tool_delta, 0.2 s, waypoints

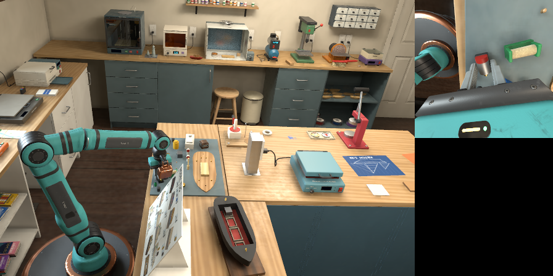R -180 1094 1434, 0 100 0, 92 0 40, 30. Base. Camera 1127, 3 51 86, 100 -6 0

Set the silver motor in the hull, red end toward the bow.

R500499500499500500488 B500500500
